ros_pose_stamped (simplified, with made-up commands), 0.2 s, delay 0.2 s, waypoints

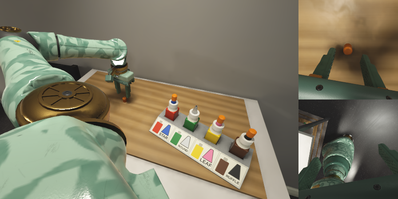R 366 -319 267, 0 1 -100, -22 -98 -1, 110. L 240 601 65, -1 -1 -100, -51 86 0, 48. Base. Head 63 42. Camera 113 75 497, 33 66 -67, 89 -45 0
right_pose: {position: {x: 0.3663, y: -0.3187, z: 0.2672}, orientation: {x: -0.994, y: 0.111, z: 0.001, w: 0.003}}
right_gripper: {position: 0.1100}
left_pose: {position: {x: 0.2396, y: 0.6013, z: 0.0648}, orientation: {x: 0.267, y: -0.964, z: 0.002, w: 0.004}}
left_gripper: {position: 0.0483}
base: {forward: 0.0000, left: 0.0000, turn_left: 0.000}
head: {pan: 1.104, tilt: 0.732}

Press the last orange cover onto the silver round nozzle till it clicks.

right_pose: {position: {x: 0.3666, y: -0.3190, z: 0.2673}, orientation: {x: -0.994, y: 0.111, z: 0.001, w: 0.003}}
left_pose: {position: {x: 0.2401, y: 0.6010, z: 0.0577}, orientation: {x: 0.260, y: -0.966, z: -0.001, w: 0.002}}
left_gripper: {position: 0.0343}
base: {forward: 0.0003, left: 0.0001, turn_left: -0.001}
head: {pan: 1.093, tilt: 0.730}
